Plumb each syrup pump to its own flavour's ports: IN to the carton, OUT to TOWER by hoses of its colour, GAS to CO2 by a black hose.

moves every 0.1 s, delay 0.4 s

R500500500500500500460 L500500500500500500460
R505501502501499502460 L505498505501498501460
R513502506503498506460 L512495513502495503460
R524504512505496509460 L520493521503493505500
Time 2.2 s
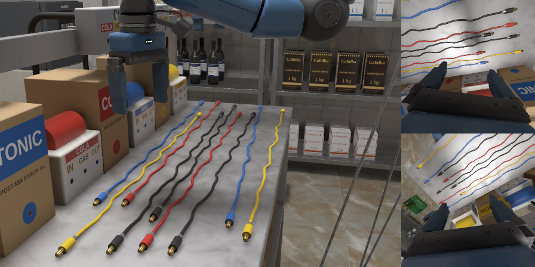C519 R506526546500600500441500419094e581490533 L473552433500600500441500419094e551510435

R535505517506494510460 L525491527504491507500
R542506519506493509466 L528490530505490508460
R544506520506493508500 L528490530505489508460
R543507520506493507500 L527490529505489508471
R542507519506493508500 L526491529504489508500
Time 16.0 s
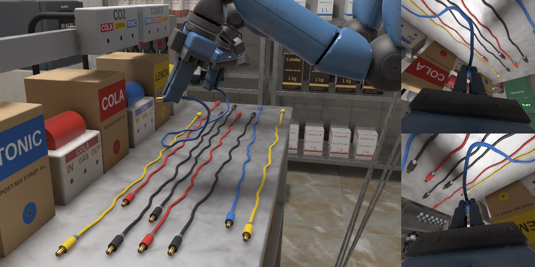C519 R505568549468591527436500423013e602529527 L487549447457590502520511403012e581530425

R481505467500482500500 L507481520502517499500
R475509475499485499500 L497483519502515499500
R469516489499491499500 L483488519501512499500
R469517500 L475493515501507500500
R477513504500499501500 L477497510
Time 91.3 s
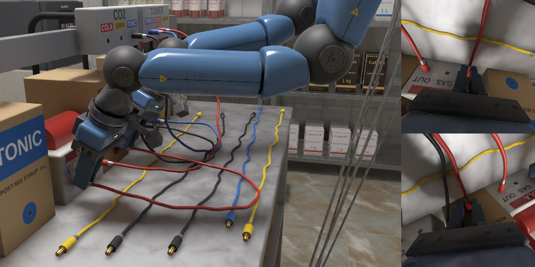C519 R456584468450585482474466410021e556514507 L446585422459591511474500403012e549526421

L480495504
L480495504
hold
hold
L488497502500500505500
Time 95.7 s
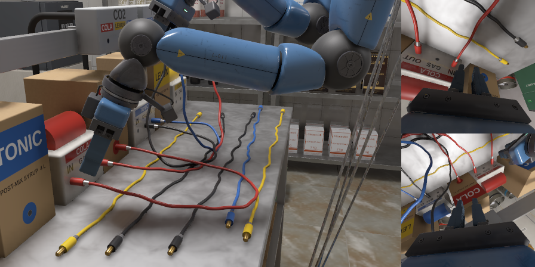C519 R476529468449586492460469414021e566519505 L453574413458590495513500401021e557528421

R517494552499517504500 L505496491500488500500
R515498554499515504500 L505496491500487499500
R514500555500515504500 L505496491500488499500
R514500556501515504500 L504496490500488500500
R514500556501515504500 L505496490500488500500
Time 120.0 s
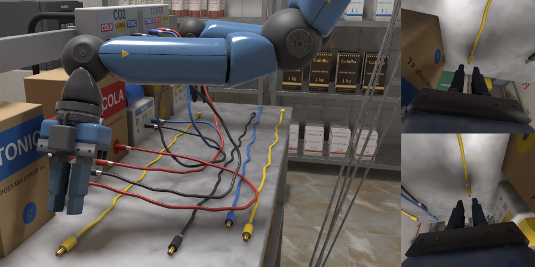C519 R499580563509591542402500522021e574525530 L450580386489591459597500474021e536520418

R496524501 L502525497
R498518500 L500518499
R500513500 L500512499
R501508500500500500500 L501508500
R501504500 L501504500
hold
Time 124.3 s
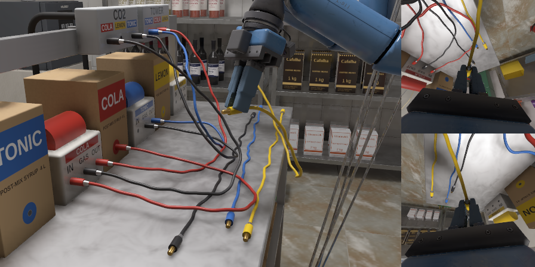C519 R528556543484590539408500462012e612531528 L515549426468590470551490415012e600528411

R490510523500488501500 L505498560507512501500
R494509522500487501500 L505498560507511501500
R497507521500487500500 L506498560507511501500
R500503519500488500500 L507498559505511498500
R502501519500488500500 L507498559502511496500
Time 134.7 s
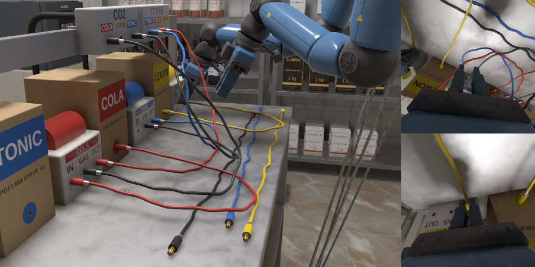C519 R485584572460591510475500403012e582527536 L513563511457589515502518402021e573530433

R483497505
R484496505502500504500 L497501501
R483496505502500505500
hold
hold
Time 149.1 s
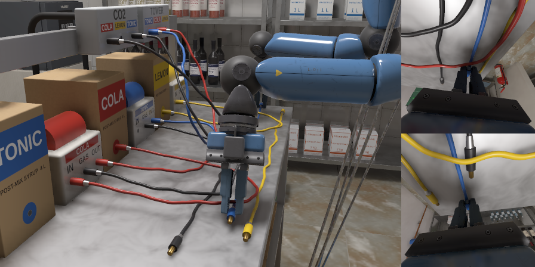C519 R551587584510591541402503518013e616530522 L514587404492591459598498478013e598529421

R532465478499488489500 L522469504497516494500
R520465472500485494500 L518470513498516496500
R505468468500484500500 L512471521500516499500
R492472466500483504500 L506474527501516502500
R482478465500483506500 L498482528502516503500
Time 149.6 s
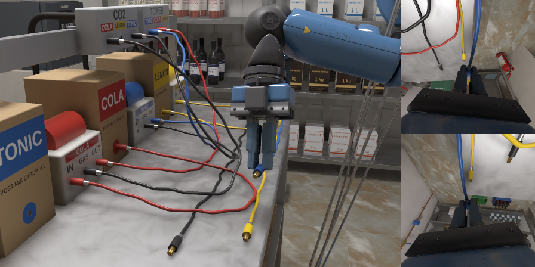C519 R570566576521588542403522502013e627528516 L526566404493590456588485455013e609526418

R476484465500484508500 L490490525503516502500
R471489462499484508500 L478502519502515502500
R467492458497483506500 L468511512502516502500
R464495456496482505500 L462515502502516501500
R463497455496483505500 L460514491502516501500
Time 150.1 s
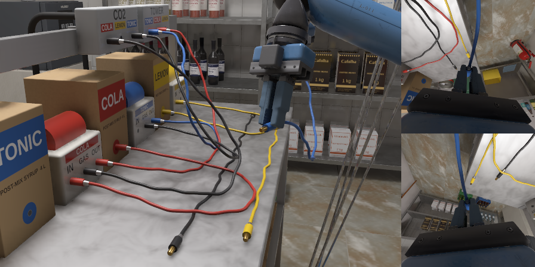C519 R565552557500588547405515472013e641524525 L528554417478590462570488430013e611524408

R463498454496483505500 L461511482502516501500
R464497454496483504500 L462508476502516501500
R464497454496483504500 L463506472502516501500
R463497453496483503500 L464504470501516501500
R464498454496482501500 L464503469501516501500
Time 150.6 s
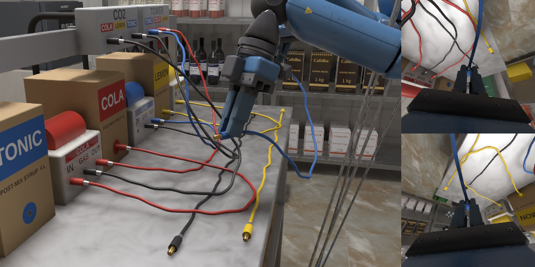C519 R546549534477590538419504442013e629528535 L508561416467591474546491411013e604527418

R463500456496482499500 L464503468502516501500
R460506461495483500500 L465504469502516501500
R457513467495483502500 L465504469501516500500
R456522480495484502500 L466503470501515500500
R457529492496486502500 L466503471501515500500
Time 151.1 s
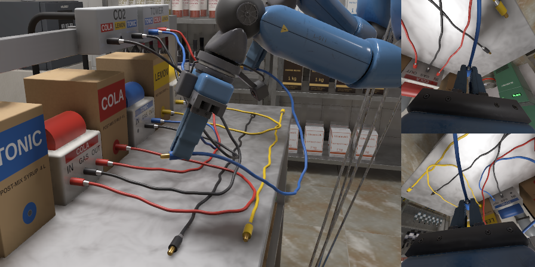C519 R527547509465591522442497419013e610531530 L488564400459591489516496401013e587531425

R459532500496488502500 L465505474501514500500
R460532504497490502500 L465506478501513500500
R462531507498493501500 L465509485501510500500
R463529508498495501500 L464513491501507500500
R463525510 L466516500500504500500
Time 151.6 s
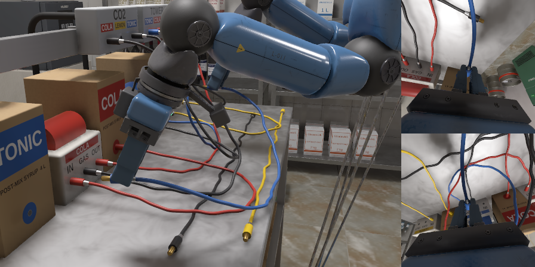C519 R503560499459591504467489406013e598531524 L468567383458591504487499401013e563529415

R465522510 L469517506
R473516508 L477513507
R483510506500500500500 L485508505
R492505504 L493503503
hold
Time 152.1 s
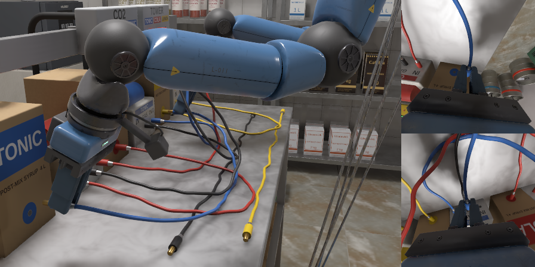C519 R483575503458591498474487404013e585529522 L449575379460591511475500403013e545523407

hold
hold
hold
hold
hold
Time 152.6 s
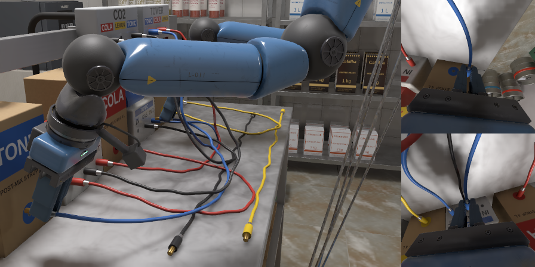C519 R478578505458591498474487404013e581527522 L445577381459591510475500403013e542522407

hold
R502500500
R502500501
hold
hold
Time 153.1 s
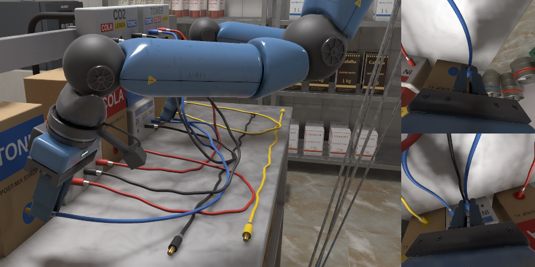C519 R478578505458591498474487404013e581527522 L445577381459591510475500403013e542522407

hold
R494504492
R487508483
R485510480500499500500
R485509482
R487507489
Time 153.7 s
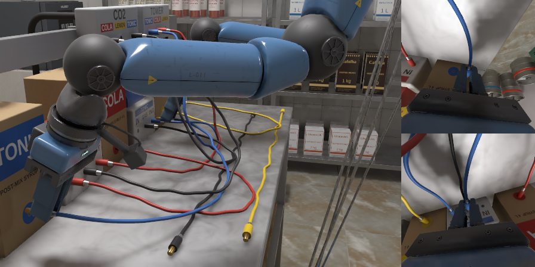C519 R478579505458591499474486404013e580527522 L445577381459591510475500403013e542522407

R489504497
R490503502
R489502504
R488500503501500501500
R489498503501500502500
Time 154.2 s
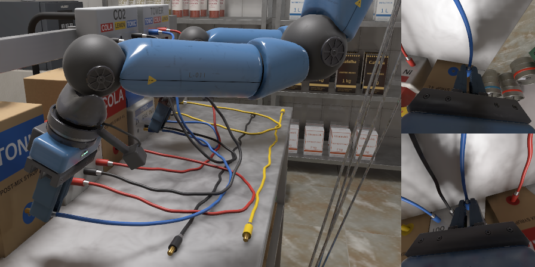C519 R470583496458591498475487404013e571524518 L445577381459591510475500403013e542522407

R491498503
hold
hold
hold
R490498502501501503500
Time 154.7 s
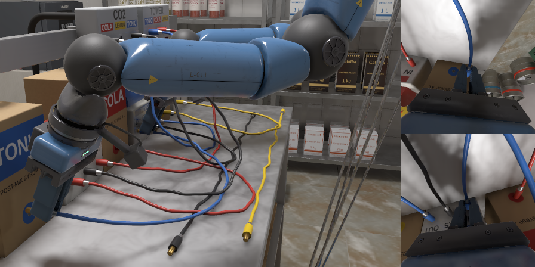C519 R466584497458591498475487404013e567522517 L445577381459591510475500403013e542522407

R486497503
R484497504 L499501500
R483496504500500504500
R483496504
R482496504501501506500
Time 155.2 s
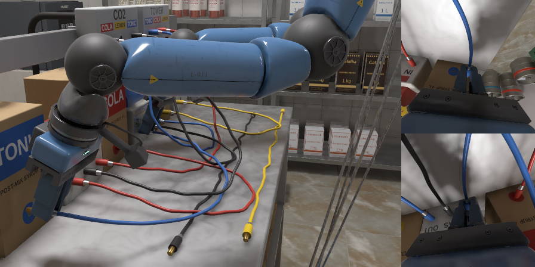C519 R465584497458591499475487404013e566521517 L445576381459591510475500403013e542522407

hold
hold
hold
R488497502500500503500
R494498501500500502500
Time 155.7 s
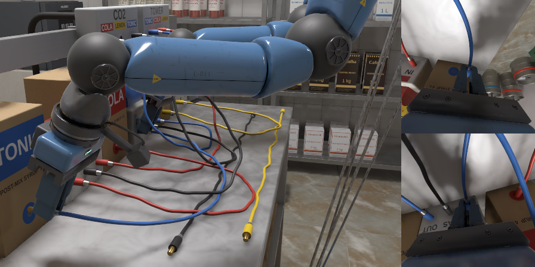C519 R464584497458591499475487404013e565521517 L446576381459591510475500403013e542522407

R498499500500500501500
R501500500
hold
R499499500
hold
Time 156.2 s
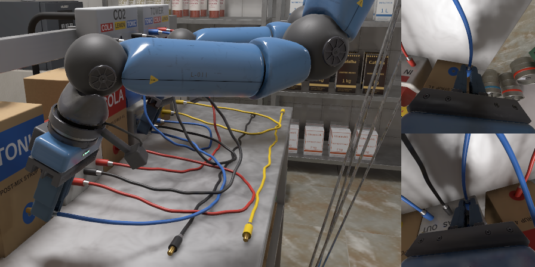C519 R464584497458591498475487404013e566521517 L445577381459591510475500403013e542522407

hold
hold
hold
hold
R500500500500500500510 L500505509
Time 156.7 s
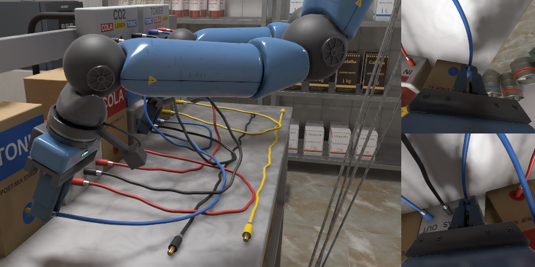C519 R464584497458591498475487404013e566521517 L445577381459591510475500403013e542522407

R500500500500500500509 L500511519
L500514522
L498513521
L495509515
L492505509
L490503505
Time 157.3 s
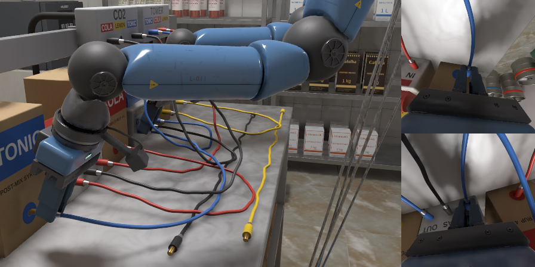C519 R464584497458591499475487404023e566521517 L445581387460591510475500403013e543523409

L489502503
L489500503
L488498503500500501500
L490498502
R499500500
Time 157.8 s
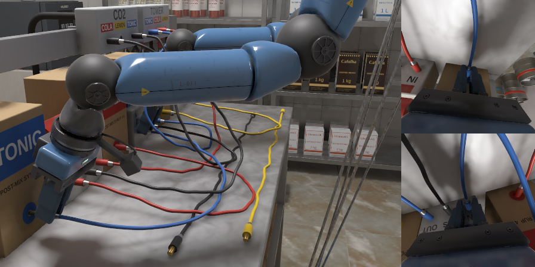C519 R464584497458591499475487404022e566521517 L440585392460591510475500403013e540521410

hold
hold
hold
hold
R498501501
R497502501 L493498502501500503500
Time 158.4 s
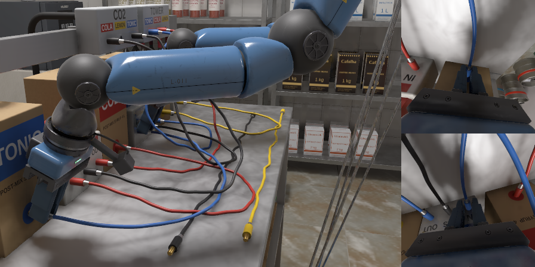C519 R465584497458591499475487404022e566521517 L439584393461591510475500403013e537520410

hold
hold
L493497502500500502500
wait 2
L489497503
L484497504501500504500
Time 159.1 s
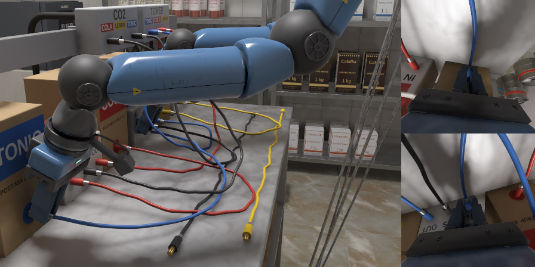C519 R464584497458591499475487404022e565521517 L439585393460591510475500403013e538520410

L481497505
L478496505501500505500
L477496505500500506500
L477495505
L479495504
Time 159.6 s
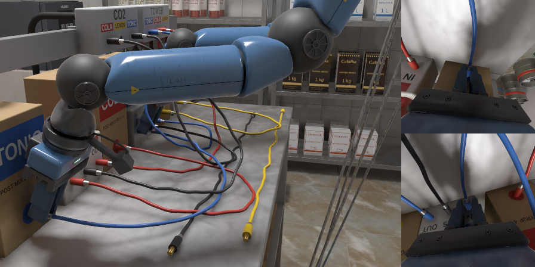C519 R465584497458591499475487404022e566521517 L438584393461591510476501403013e536519410

hold
hold
L488497502501501504500
L494498501501501502500
L498499501500500501500
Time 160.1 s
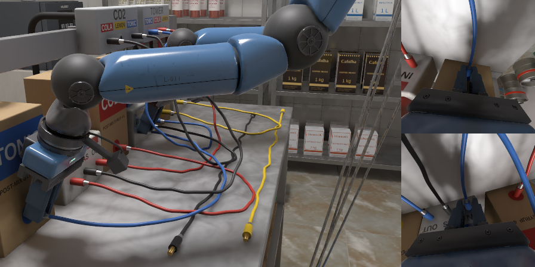C519 R465584497458591499475487404022e566521517 L437585393460591510476500403013e535519410

R499501501 L500500501500500501500
hold
hold
L498500502
hold
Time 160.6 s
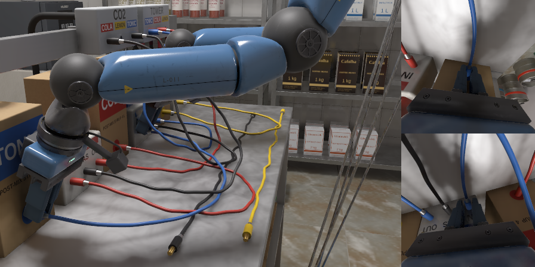C519 R464584498458591498475487404022e566521517 L437585393461591510475500403013e536519410

L499500501
hold
L500500501500500501510
L500500501500500501509
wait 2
L500500500
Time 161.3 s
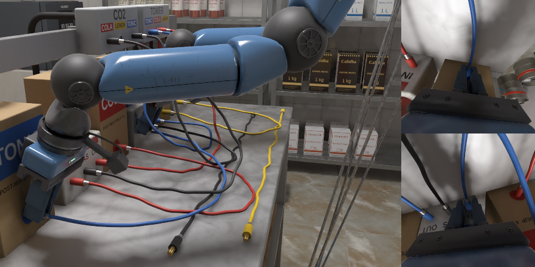C519 R464584498458591499475487404022e566521517 L437585393460591510475500403013e536519410

hold
hold
hold
hold
hold
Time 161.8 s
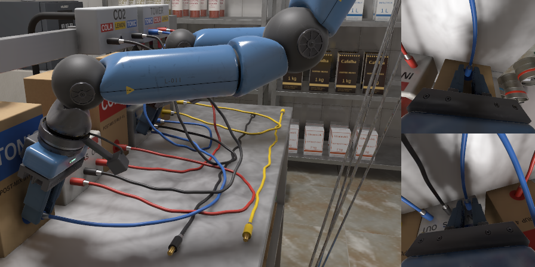C519 R464584498458591499475487404022e566521517 L436585393460591510475500403022e536519410

hold
L501499500
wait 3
R505490500 L504493499
R512481499 L509486498500499500500
R524475496 L514483497500496500500
R536472492 L517483497500492500500
R542472490 L517486497500488501500
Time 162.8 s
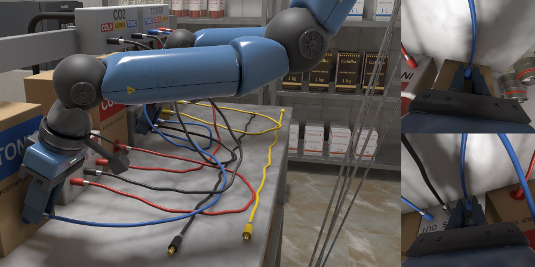C519 R464584498458591499475487404022e567522518 L437584393460591510475500403022e537520410

R544473489 L517491497500486500500
R545474488 L516495498500486500500
R544474488500502500500 L515495498500486500500
R544473490500506500500 L515495498500485500500
R544472492501510499500 L515495498500485500500
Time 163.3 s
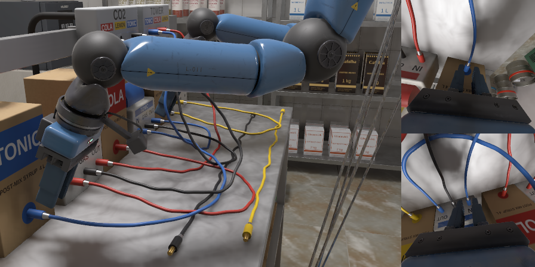C519 R481569494458591498475487404022e583528520 L445576392458591504490500401022e547525413

R539474497502514499500 L516495498500486500500
R533478502502517499500 L516495497500486500500
R528483511501518499500 L515495498500485500500
R523488522501519499500 L515496498500485500500
R520492532501519499500 L515495498500486500500
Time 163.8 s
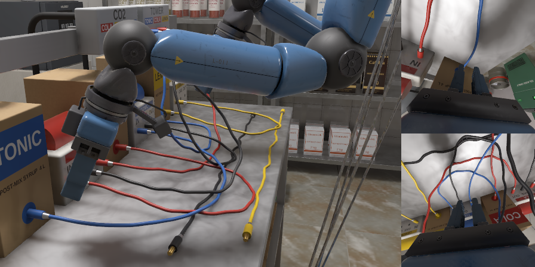C519 R506554489458591504465488407022e596530522 L454573391459591492518500402022e556528416

R517495540501518500500 L515495498500486500500
R516498545501518501500 L516495498500485500500
R515499548501518502500 L516495498500485500500
R514499550502518501500 L516495498500486500500
R514500551502518499500 L516496498500486500500
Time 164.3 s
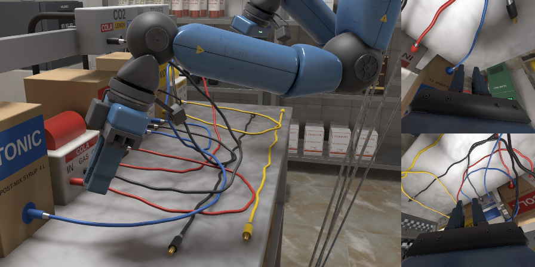C519 R519546500463591519435489424022e603531526 L462570389462591481545500411022e562529419

R515500550501518499500 L516496498500486500500
R515500550501518499500 L516495498500485500500
R515502548502519498500 L516496499500485500500
R515505544502519498500 L516497499500486500500
R513509537501518498500 L516497498500486499500
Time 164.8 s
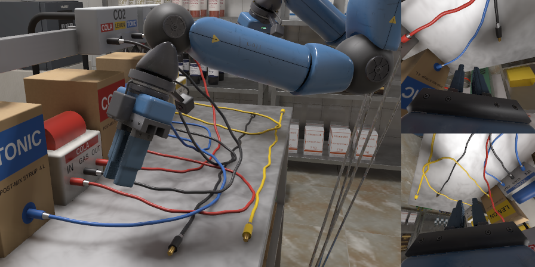C519 R527546528471590533414490451022e613531529 L471568388469591471568500427022e567530420

R512513530501518498500 L517498498500485499500
R511520521501518498500 L517500499500485500500
R509528512500518498500 L516502499500486500500
R508535505500516497500 L516507498500486500500
R507540502499513496500 L516513498500487500500
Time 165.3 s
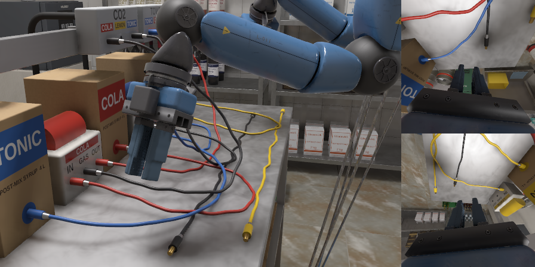C519 R535549552487590541402493484022e615531527 L481566387478591464586500449022e571531421

R504542501499508497500 L510522499500491500500
R502541500 L504529500
R501532500500501500500 L501525500
R500520500 L500516500500500500500
R500509499 L500507500
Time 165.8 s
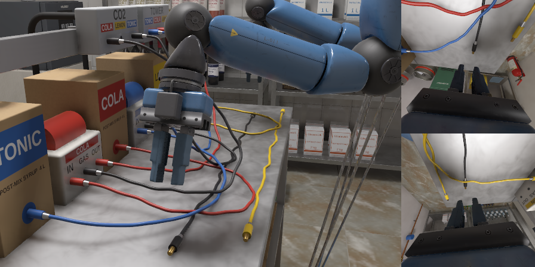C519 R540568557505591542401499514022e615531526 L489570387488591459596500473022e574531422

hold
L501500500
hold
hold
hold
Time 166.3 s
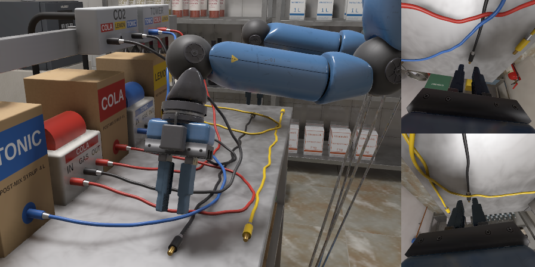C519 R540580557506591542401500515022e616530526 L490580387489590459597500475022e575531422

hold
hold
R501499500
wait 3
R502499513500507500500
R503499525500512500500
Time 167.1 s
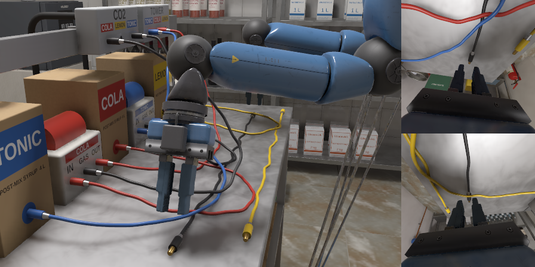C519 R540580556506591542401500515022e616530526 L490580387489591459597500474022e575531422

R501500519500509500500
R500500506
hold
hold
hold
R502507508 L502513499500501500500
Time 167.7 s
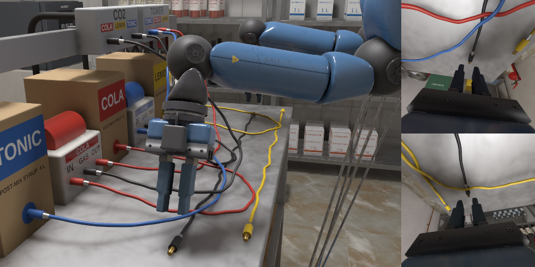C519 R541580564511591541404500527022e613531526 L490580387489591459597500474022e575531422

R504514517 L504526498500502500500
R506516519 L503525498500502500500
R505515517 L501517499
R503515510500500500500 L500512500
R501514503 L500509500
